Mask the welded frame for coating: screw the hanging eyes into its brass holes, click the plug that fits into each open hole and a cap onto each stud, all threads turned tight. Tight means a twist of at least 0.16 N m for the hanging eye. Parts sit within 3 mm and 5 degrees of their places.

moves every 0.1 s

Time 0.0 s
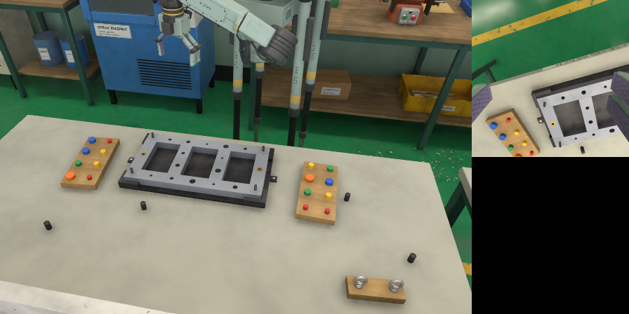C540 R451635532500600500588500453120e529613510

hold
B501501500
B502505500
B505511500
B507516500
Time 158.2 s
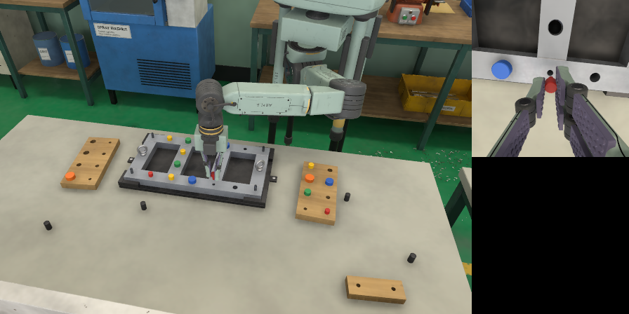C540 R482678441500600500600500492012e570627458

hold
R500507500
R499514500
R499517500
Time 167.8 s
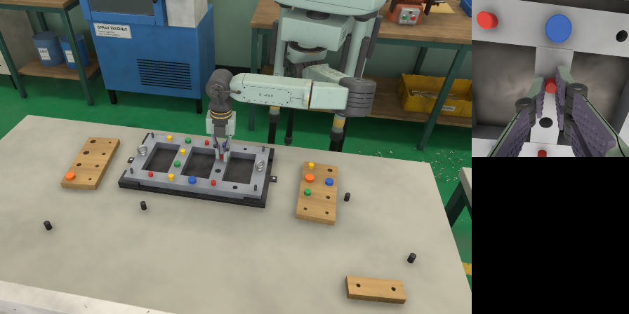C540 R487686471500600499600500492012e577627459

R500499500
R500498500
hold
hold
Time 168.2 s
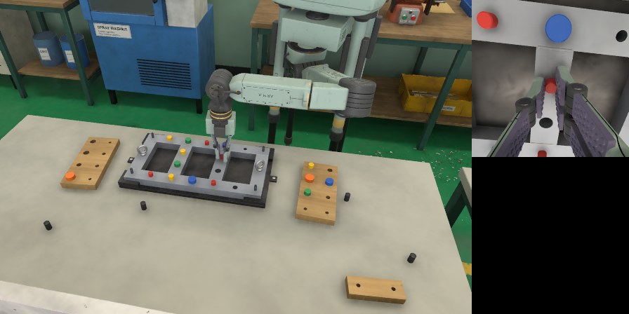C540 R487686471500600500600500492011e577627459

R500498500500500500510
R500498500500500500509
hold
R500500500
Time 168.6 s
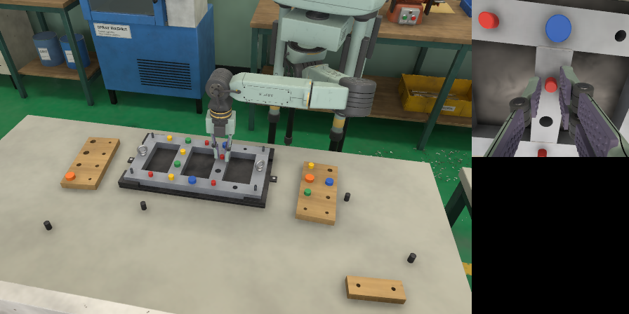C540 R487686471500600500600500492021e577626459

R501494500500500500519
R502484500
R511476497
R527476491
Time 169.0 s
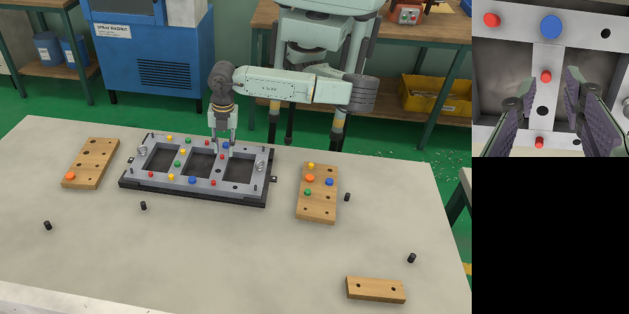C540 R489680471500600500600500491033e579624461

R542480487
R549488485
R554494484
R556497483
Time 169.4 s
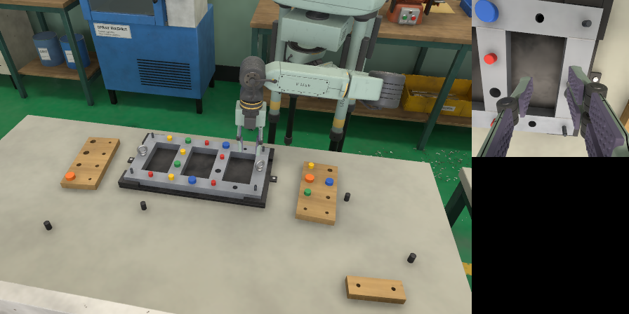C540 R511674464499600500600501492040e598625467

R555500483
R555502483
R556504483e543504534
R556506483e540496539
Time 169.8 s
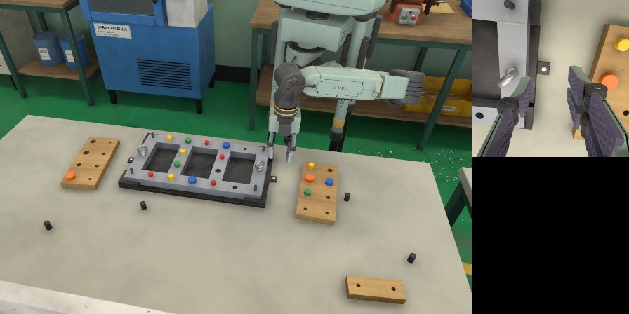C540 R531674458499600500600501492040e618631479

R555507483e536500538
R553508483e531508534
R554511483e527500537
R551513485e523499535
